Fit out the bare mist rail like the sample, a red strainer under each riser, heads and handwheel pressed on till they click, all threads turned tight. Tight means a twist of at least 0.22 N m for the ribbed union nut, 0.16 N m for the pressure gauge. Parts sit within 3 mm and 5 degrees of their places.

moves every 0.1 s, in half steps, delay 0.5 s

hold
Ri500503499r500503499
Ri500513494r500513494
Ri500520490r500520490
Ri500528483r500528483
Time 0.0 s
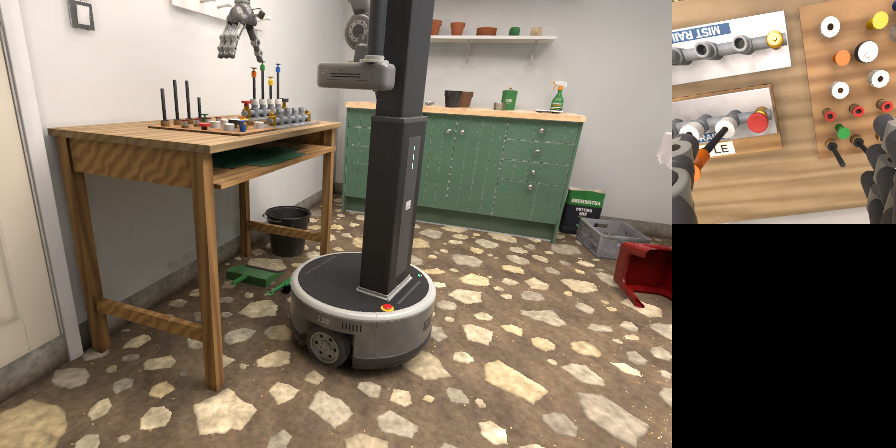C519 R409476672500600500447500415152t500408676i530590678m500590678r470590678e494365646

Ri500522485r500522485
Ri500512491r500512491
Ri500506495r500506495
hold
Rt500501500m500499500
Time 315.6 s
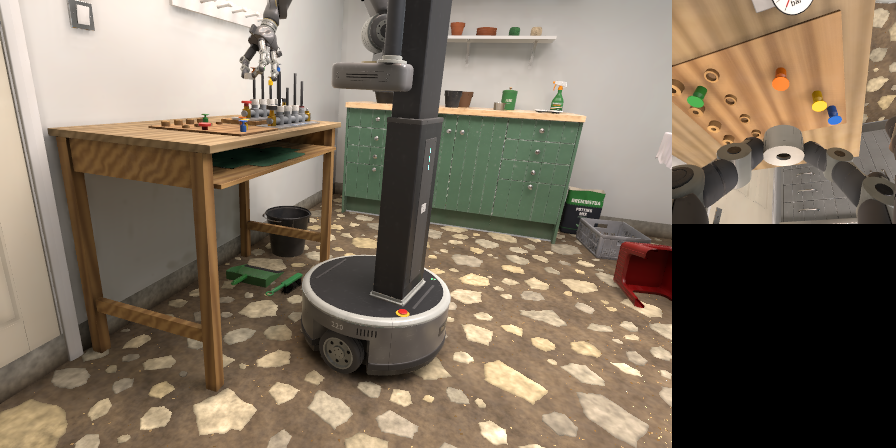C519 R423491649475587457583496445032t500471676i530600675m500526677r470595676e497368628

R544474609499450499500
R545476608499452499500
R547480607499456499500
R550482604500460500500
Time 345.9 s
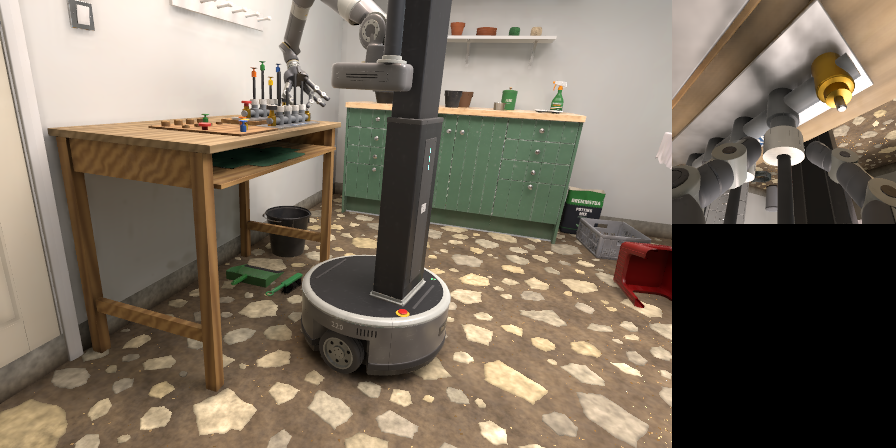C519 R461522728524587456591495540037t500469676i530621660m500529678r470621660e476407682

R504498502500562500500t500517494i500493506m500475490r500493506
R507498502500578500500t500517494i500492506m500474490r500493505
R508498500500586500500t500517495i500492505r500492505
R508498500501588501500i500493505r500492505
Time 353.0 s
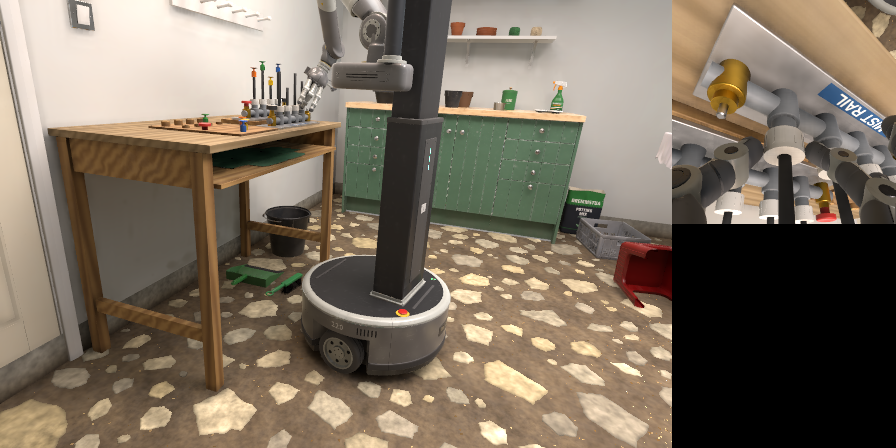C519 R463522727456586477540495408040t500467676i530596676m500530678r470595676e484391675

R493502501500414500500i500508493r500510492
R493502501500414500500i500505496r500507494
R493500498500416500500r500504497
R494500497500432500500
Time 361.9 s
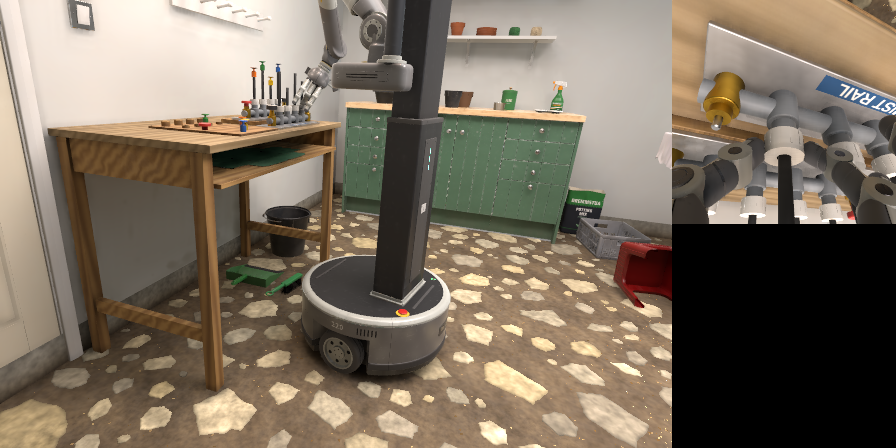C519 R463522727450587495501495400032t500472675i530594676m500527678r470595676e484387668

R553452451i500522488m500505500r500520488
R548458423500492497500i500515491r500516489
R535470399500484494500i500512491r500511491
R517484386500476492500i500507494r500507494
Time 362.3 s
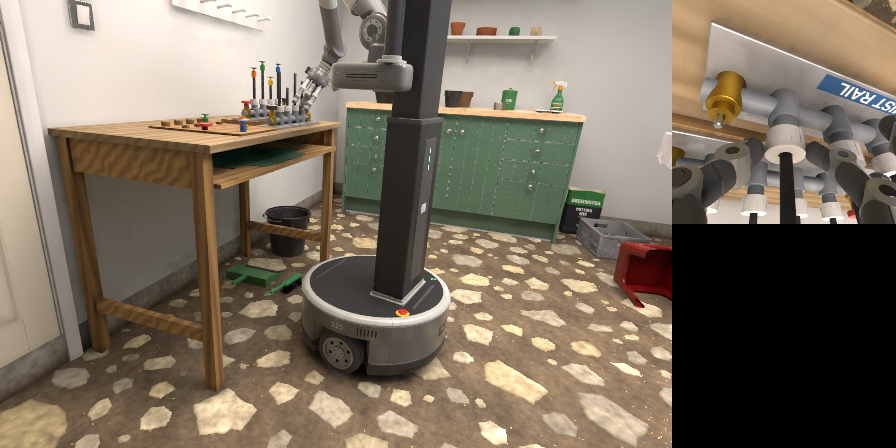C519 R464520727450586495501495400039t500468676i530594676m500530678r470595676e486385666

R500492380500470489500i500505496
R485500381501464486500i500505496r500502498
R473504383501462486500i500503497
R465508385503458486500r500501499
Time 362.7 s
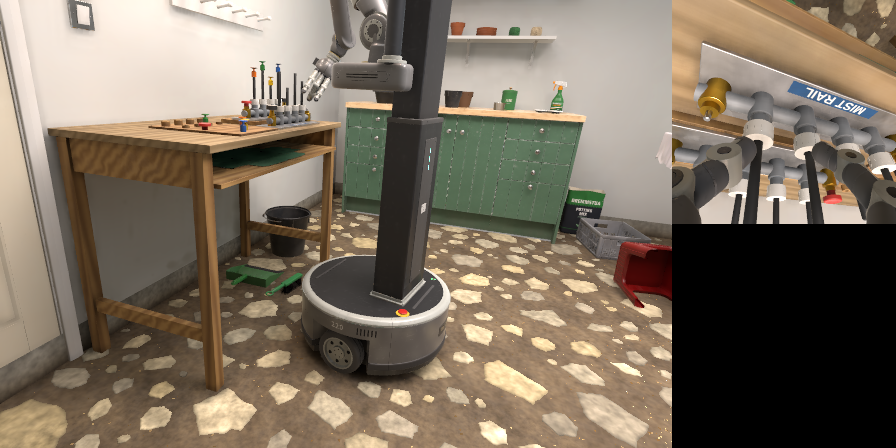C519 R474511714451587494505496400052t500461676i530618663m500537678r470619662e497373655

R458508387506456486500
R452510389506456486500i500504496
R446512392506454486500
R440512397508452488500
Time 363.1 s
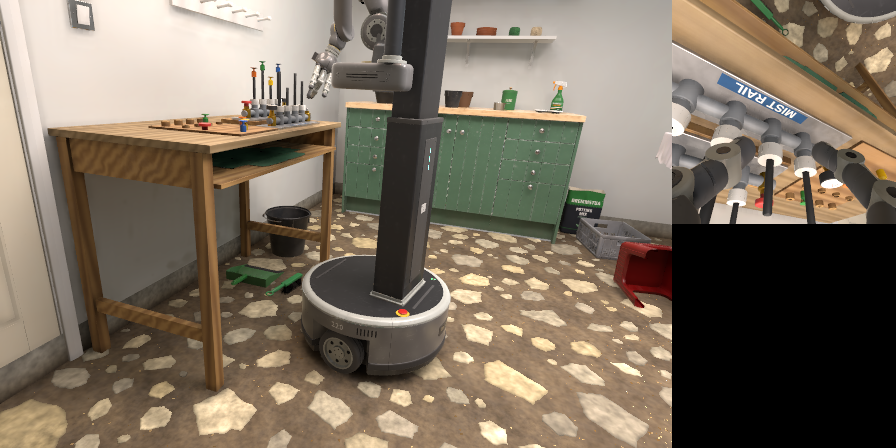C519 R474510688461591485528496404052t500461676i530623659m500537678r470624658e507365640

R436512398510452490500
R432512400512454492500
R427514404512456492500
R422516406512456492500
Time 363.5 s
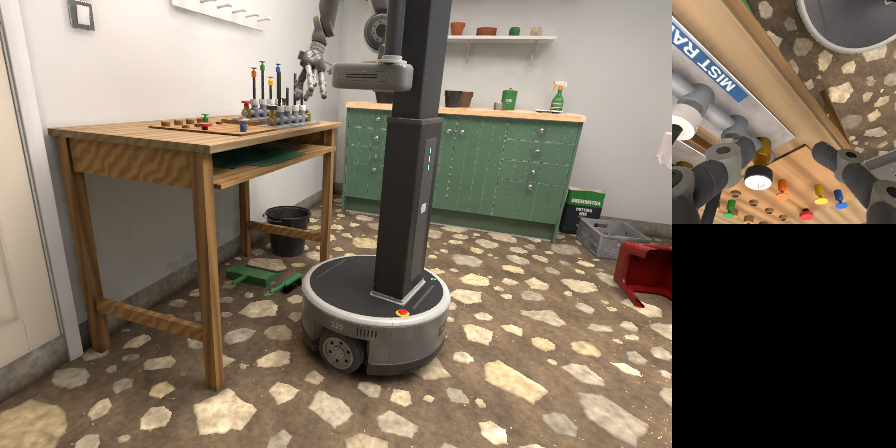C519 R464512663477595479557496418052t500461676i530622660m500537678r470624657e509364630

R421516409512456495500
R417516413511460498500
R413516417511464498500
R410516423510466499500
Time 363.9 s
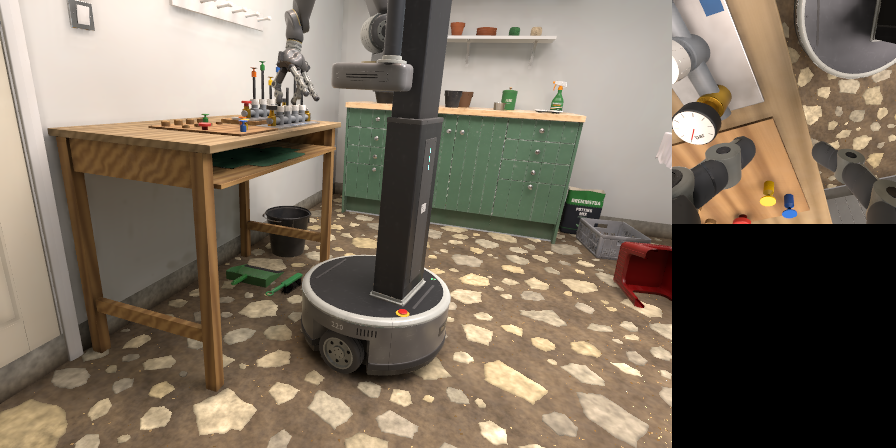C519 R450515640492598483582496444052t500461676i530622660m500537678r470624657e500367619

R407516428510470502500
R402518435507476502500
R397518442506482500500
R394520453
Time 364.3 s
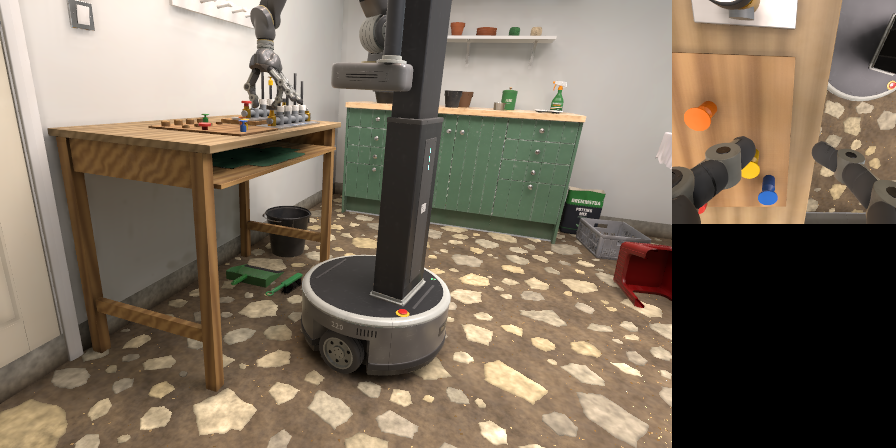C519 R432519621502600491596496472052t500461676i530622660m500537678r470624657e488375604

R399520465500498503500
R423518481
R449514495
R474508502
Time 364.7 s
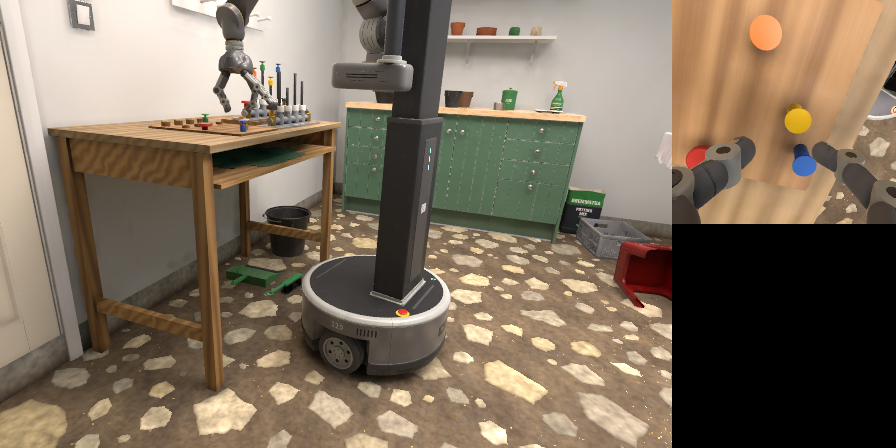C519 R410522605504600499600496493052t500461676i530622660m500537678r470624657e476387593

hold
hold
hold
hold
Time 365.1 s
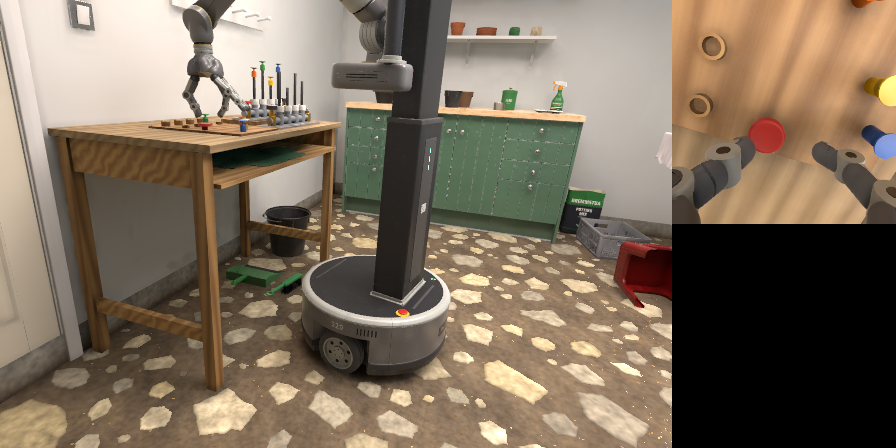C519 R391527598504600500600496496052t500461676i530622660m500537678r470624657e466399590

R501516501
R501530501
R501534501
R500528500
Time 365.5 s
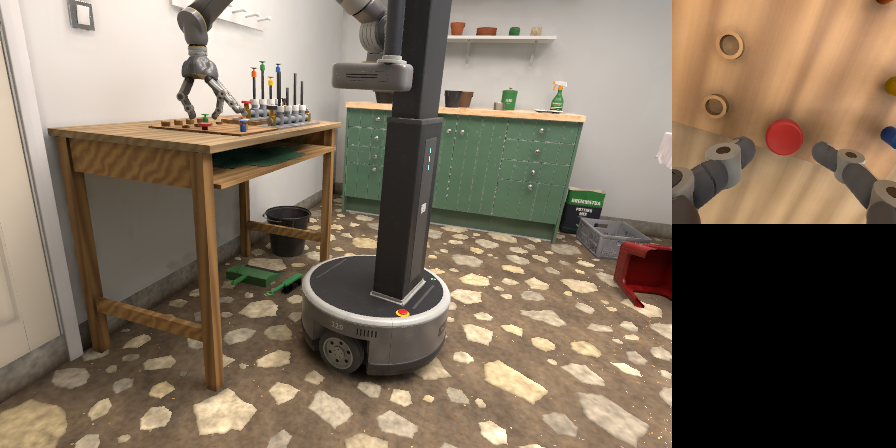C519 R389528599503600500600497496052t500461676i530622660m500537678r470624657e466400590

R500516500
hold
R501500501
hold
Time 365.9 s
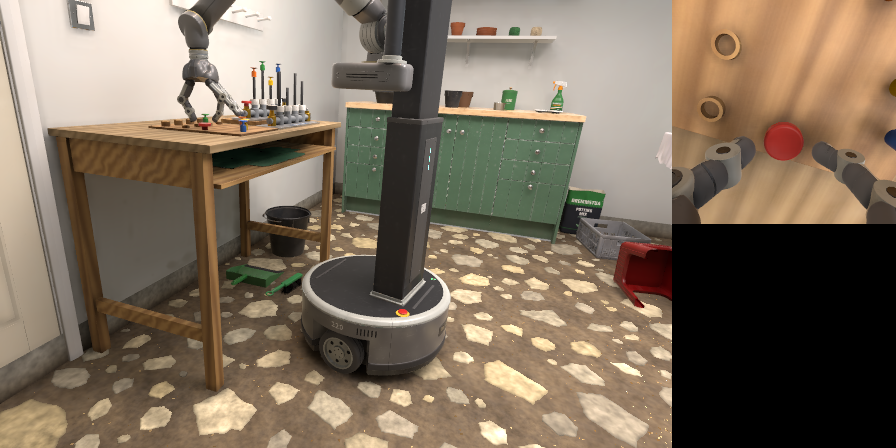C519 R389532599503600500600497496052t500461676i530622660m500537678r470624657e464402590

hold
hold
Rt500508500i500503497m500492500
Rt500503500m500495499
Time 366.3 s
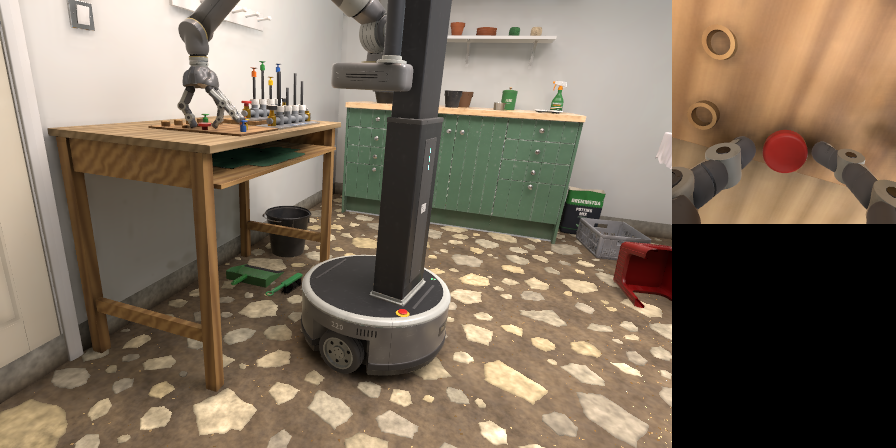C519 R389535599503600500600497496052t500461676i530622660m500537678r470624657e463403589

Rt500515497i500500499m500478494r500495504
Rt500504500i500503497m500495500r500501500
Rt500500501m500501501
Rt500513496i500504497m500481494r500498502
Rt500527490i500499500m500460482r500493506
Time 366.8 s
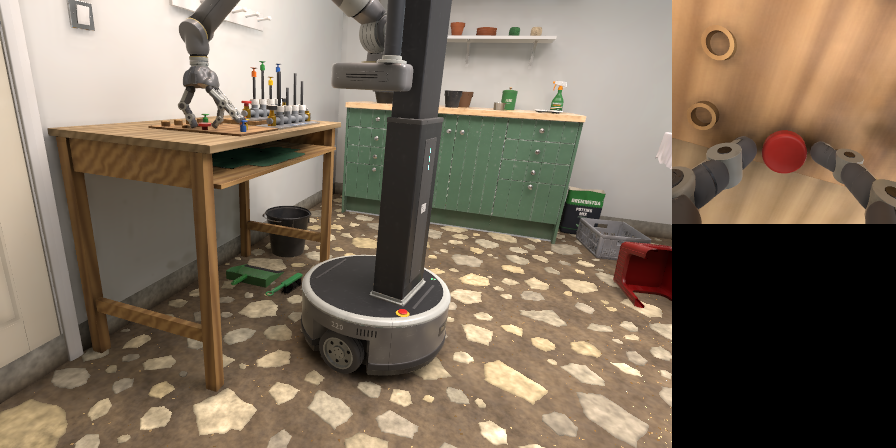C519 R389535599503600500600497496044t500465676i530621660m500532678r470624657e463403589

Rt500535485i500495504m500450473
R500488500i500492506m500452474r500492506
R500464500t500534486i500492506m500452474r500492506
R504434504t500533486i500492506m500453475r500492506
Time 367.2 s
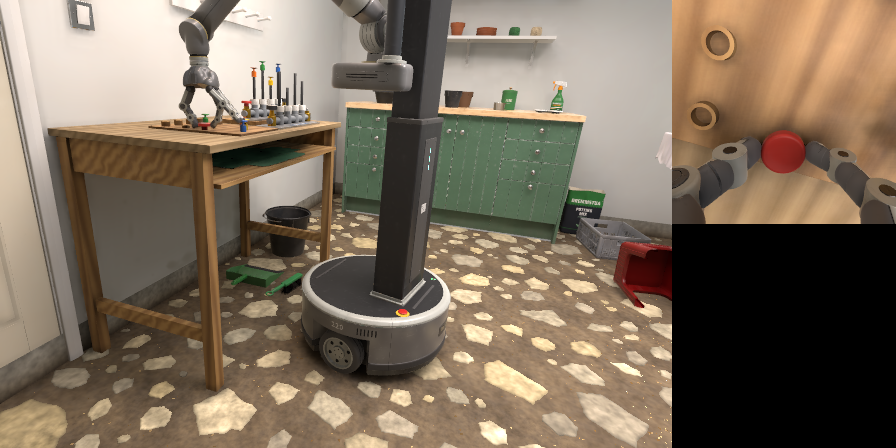C519 R389535599503600500600497496037t500468676i530620661m500528677r470624657e463403589

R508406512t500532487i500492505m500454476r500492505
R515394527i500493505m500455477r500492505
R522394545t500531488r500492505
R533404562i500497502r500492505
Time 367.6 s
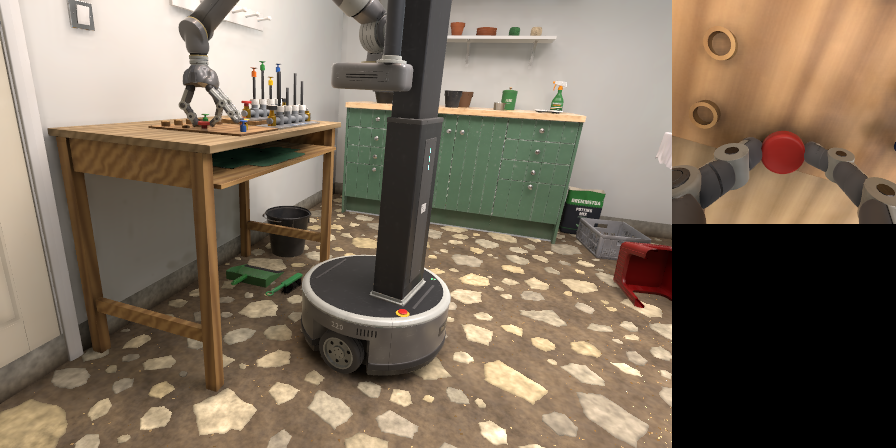C519 R389531599503600500600497496034t500469675i530613666m500527677r470614665e464401590

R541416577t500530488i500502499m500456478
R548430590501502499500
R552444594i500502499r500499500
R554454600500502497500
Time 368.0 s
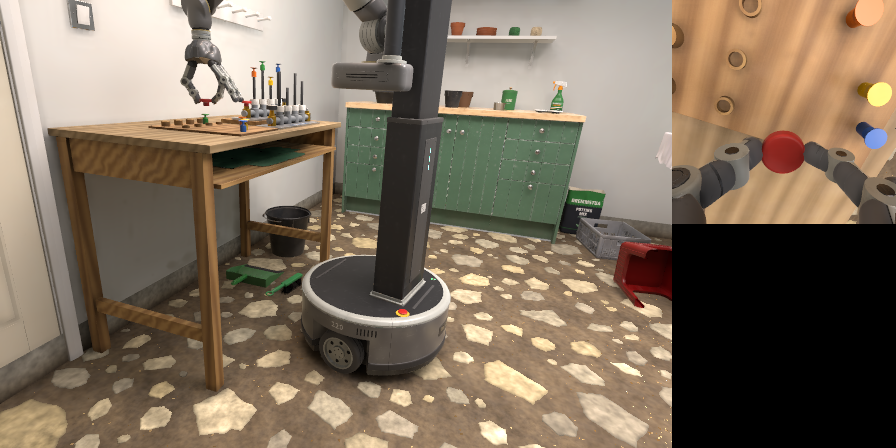C519 R392510605503600500600497495034t500469675i530606672m500527677r470605672e474389594

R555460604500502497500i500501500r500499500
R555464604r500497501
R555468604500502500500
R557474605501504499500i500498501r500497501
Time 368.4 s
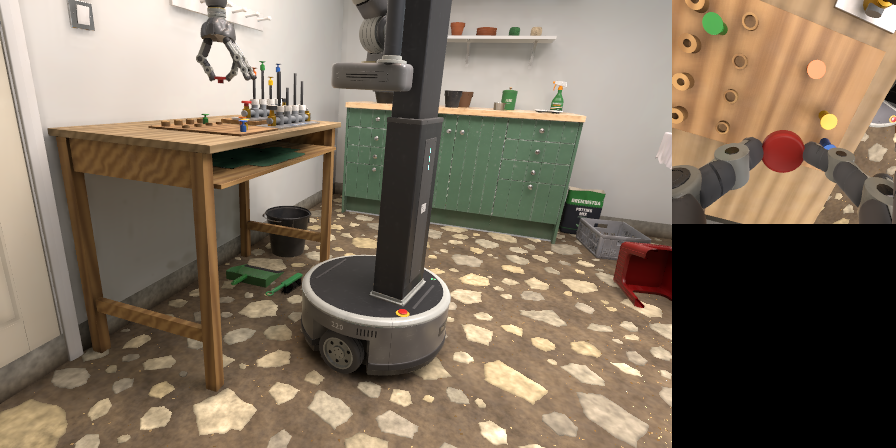C519 R403494623502600500600498495034t500469675i530607671m500527677r470599675e485377603

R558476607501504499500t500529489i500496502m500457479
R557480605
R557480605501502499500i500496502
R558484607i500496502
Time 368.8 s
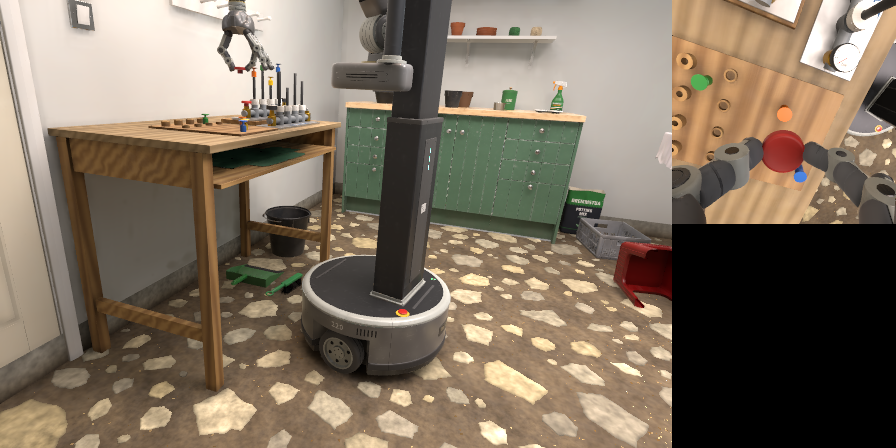C519 R415485646502600499600498494034t500469675i530607671m500527677r470597676e494370613

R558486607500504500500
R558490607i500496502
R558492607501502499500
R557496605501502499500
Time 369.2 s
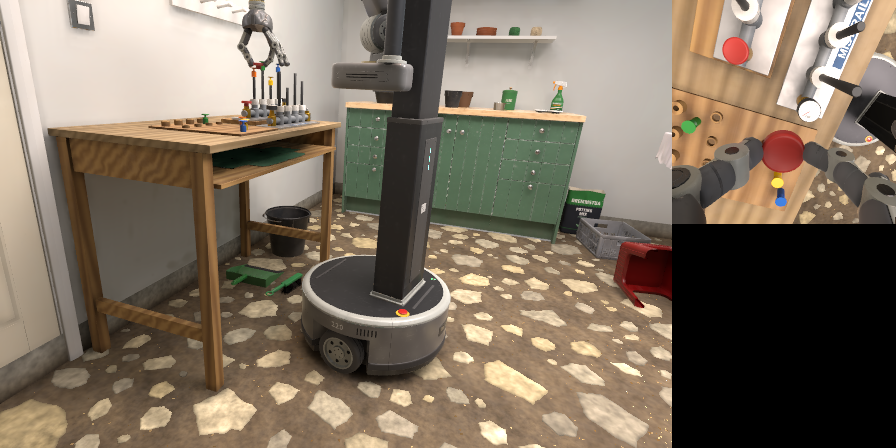C519 R428481669503600500600497492034t500469675i530603673m500527677r470595676e500367622

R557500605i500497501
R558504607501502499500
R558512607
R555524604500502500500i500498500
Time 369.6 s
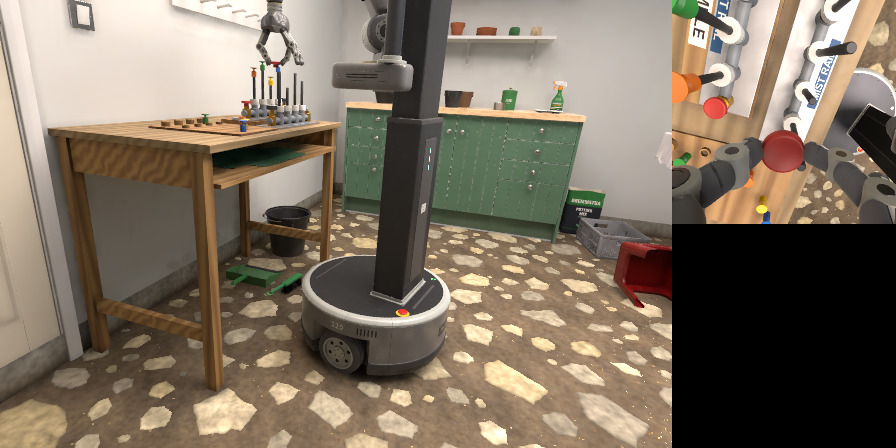C519 R441478693503600499599497490034t500469675i530599675m500527677r470595676e500366629

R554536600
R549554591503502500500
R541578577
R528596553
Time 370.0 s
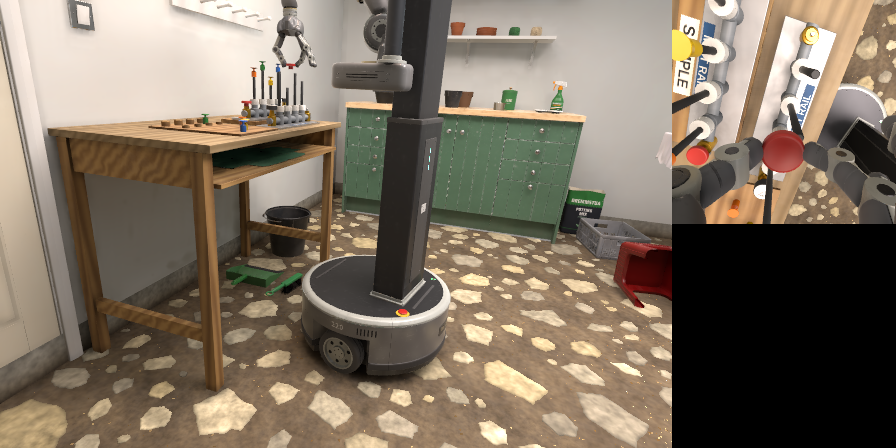C519 R454479717504600499599496489034t500469675i530596676m500527677r470595676e495370638

R517606533
R509596516
R503572503
R499542499
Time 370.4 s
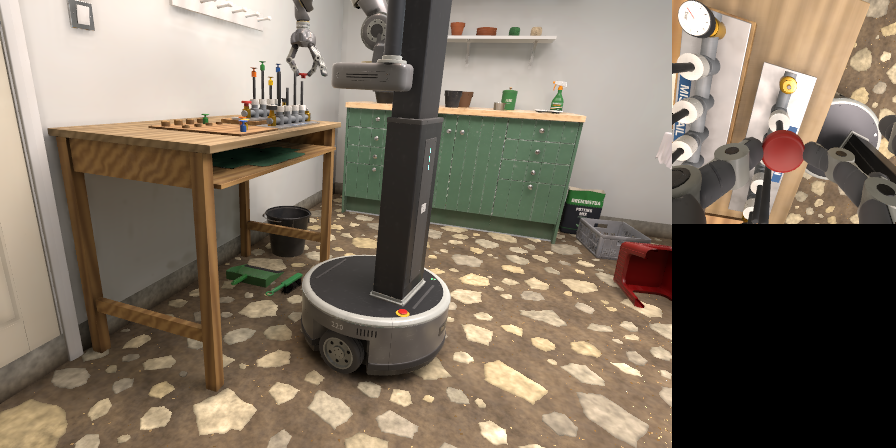C519 R465492737504600499599496487034t500469675i530594676m500527677r470595676e486378653

R499516499
R499502499
hold
hold
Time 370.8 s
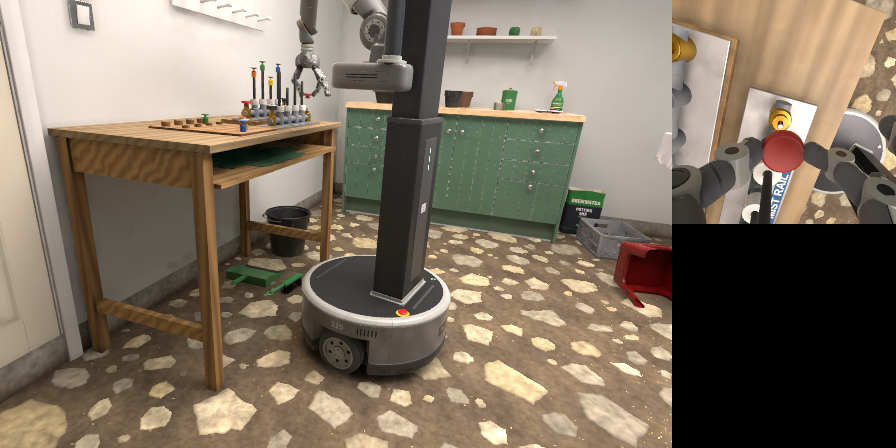C519 R468512742504600499599496487034t500469675i530594676m500527677r470595676e480387662

R499512499
R499524499500500503500
R501526499
R501520499
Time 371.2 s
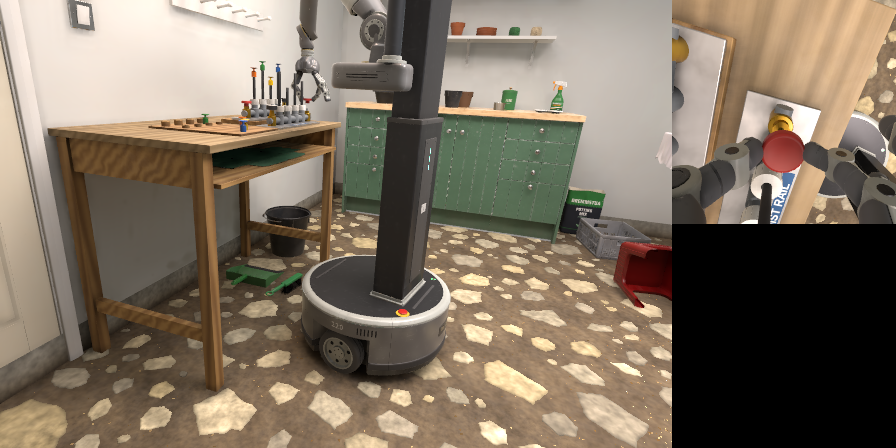C519 R468514742503600500599497487034t500469675i530594676m500527677r470595676e479388663

R500518500
R500518500
R500522500
R500526500
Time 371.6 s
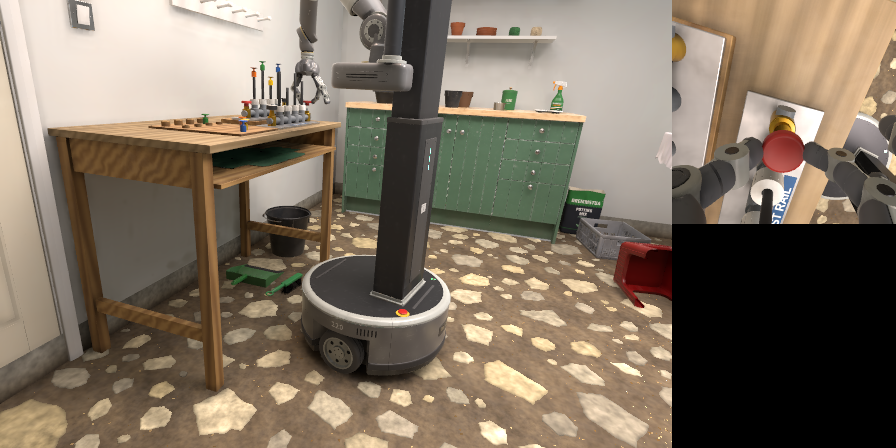C519 R468518742502600500599498487034t500469675i530594676m500527677r470595676e479389664

R500526500
R501532499t500530488
R500532497m500456479
Rt500532487m500453477
